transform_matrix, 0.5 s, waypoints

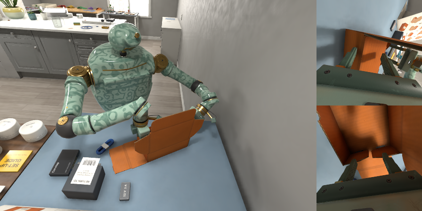R 483 -57 84, 1 0 -100, 100 -7 1, 69. L 531 169 100, 9 -77 -64, -5 -64 77, 66. Base. Camera 922 -243 690, -66 41 -63, 49 87 5
right matrix: 0.072 0.997 0.012 0.483 0.997 -0.072 0.004 -0.057 0.005 0.011 -1.000 0.084; gripper: 0.069
left matrix: 0.995 -0.049 0.090 0.531 0.037 -0.642 -0.766 0.169 0.095 0.765 -0.637 0.100; gripper: 0.066
base: 0.000 0.000 0.000

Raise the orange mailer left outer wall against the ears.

right matrix: 0.073 0.997 0.000 0.485 0.997 -0.073 -0.001 -0.059 -0.001 0.000 -1.000 0.071; gripper: 0.070
left matrix: 0.991 -0.061 0.123 0.533 0.028 -0.789 -0.614 0.170 0.134 0.612 -0.779 0.086; gripper: 0.050
